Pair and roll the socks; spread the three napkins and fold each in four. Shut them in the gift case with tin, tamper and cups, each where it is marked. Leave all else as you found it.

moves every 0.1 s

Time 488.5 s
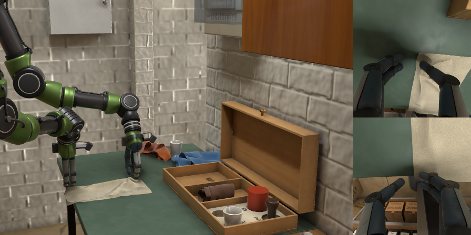C513 R410638616497600507536507407030t500476646i512523647m488523647e389562517 L464639637499600502535502406032t500524645i512475647m488475647e378558630

R502470491 L501468491498500499500
R506472483496500499500 L502470484
R509478476497500499500 L503476477
R512482472497500499500 L504481472
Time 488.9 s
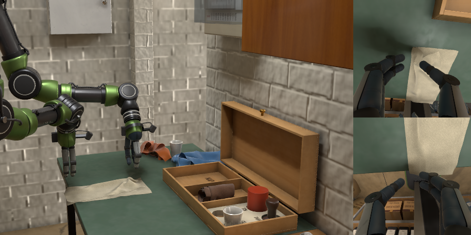C513 R412628612499600503536503407030t500476646i512523647m488523647e387562514 L464629633500600500535500406030t500524645i512477647m488476647e375559629

R512488469 L505486469
R513491469498500499500 L505490469
R511495472 L504493473
R508497478 L503496478
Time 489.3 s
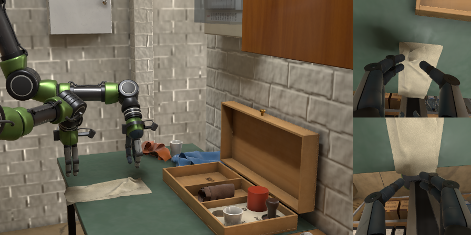C513 R416625602500600501536501407030t500476646i512523647m488523647e384561508 L466625623500600501535501406030t500524645i512477646m488476647e375559626

R504499487 L502498487
R501499493499500500500 L501499494
R500500498
hold
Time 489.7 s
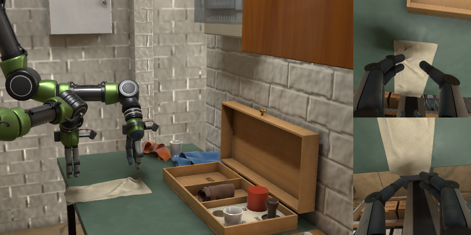C513 R417625598500600500536500407030t500476646i512523647m488523647e382561506 L467625620500600500535500406030t500524645i512477646m488476647e376559626

hold
hold
R501500502t500492500i500508500m500508500 L499499501500499500500t500506500i500494500m500495499
R504500506t500490500i500510500m500510500 L499500503
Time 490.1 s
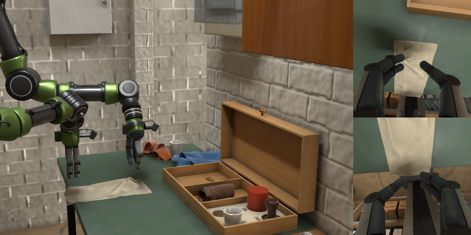C513 R418625599500600500536500407037t500472646i512526647m488526647e383561507 L467625620500600500536500407035t500527645i512475647m488475647e376559626

R509501511 L498501505500498500500m500495500
R512503515499500499500 L498503507501497500500
R513505518 L498505508501497500500
R513507518 L498507508501496500500
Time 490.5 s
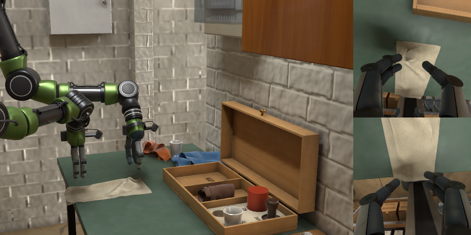C513 R422626604500600499536499407050t500466646i512533647m488533647e385562512 L467626622500600501539501408042t500530645i512471647m488471647e375559626

R513508517 L498509507500496500500
R513510516 L498511507500496500500
R511513514499500500500 L498513506501496500500
R509516512 L498516505501495500500
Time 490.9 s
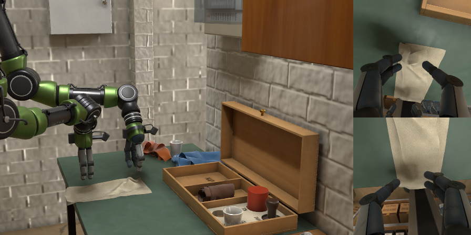C513 R426630609500600498536498407050t500466646i512533647m488533647e389562519 L466630625499600501543501410042t500530645i512471647m488471647e375559626

R505519508 L499519503501495500500
R502521504500500499500 L499521501
R500522501 L499522500
R500522500 L499522499
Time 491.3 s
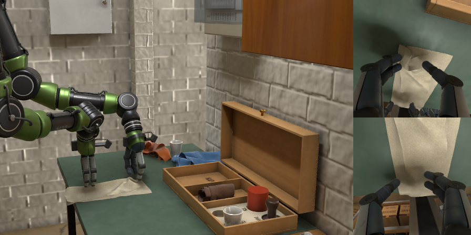C513 R427637611501600498536498407050t500466646i512533647m488533647e391562522 L466638625499600502546502411042t500530645i512471647m488471647e376559627

R499519499 L499519500
R499515499 L499515500
R499509499 L499509500
hold
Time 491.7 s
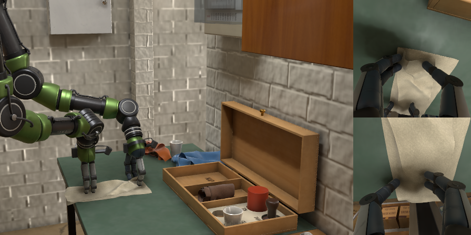C513 R427642611501600498536498407050t500466646i512533647m488533647e392562523 L466642626499600502546502411041t500529645i512471647m488471647e378558627

hold
hold
Rt500497500i500503500m500503500 Lt500505501i500496500m500497500
Rt500491500i500507500m500507500 Lt500515500i500488500m500487499
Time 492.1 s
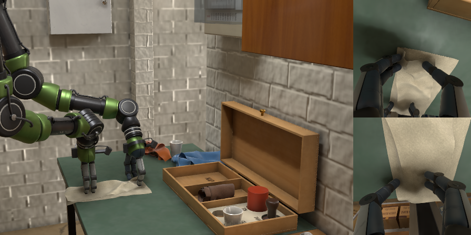C513 R427642611501600498536498407051t500465645i512534647m488534647e392562523 L466642626500600502546502411043t500530645i512469647m488470647e378558627

Rt500490500 Lt500527500i500480500m500475499
Rt500490500 Lt500537498i500475500m500467498
Lt500533497i500482500m500481500
Lt500524496m500493500
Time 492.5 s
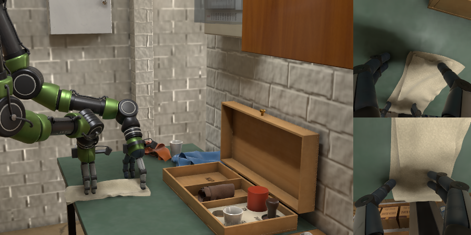C513 R428642611501600498536498407066t500457645i512539647m488540647e392562523 L466643626499600502546502411107t500567644i512445647m488441646e378558627

hold
L500499499t500504498m500502500
R500500498i500499500m500499500 L500499498t500491502i500498499
R500500497t500504500i500497500m500497500 L501499497t500486503i500499499m500501500
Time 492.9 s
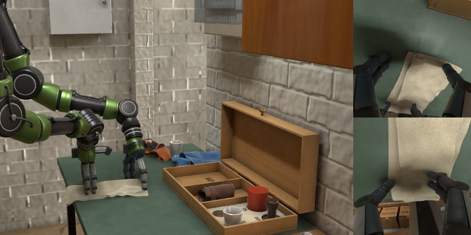C513 R428642610501600498536498407067t500455645i512539647m488539647e392562523 L466643625499600502546502411110t500570643i512443647m488443646e378558627

R501500496t500509499i500494499m500494499 L501499496t500486504
R501500496t500511499i500493499m500493499 L501500496t500490502
R501500496t500501500i500503500m500503500 L501500496t500493501
Rt500497501 L501500496t500494501
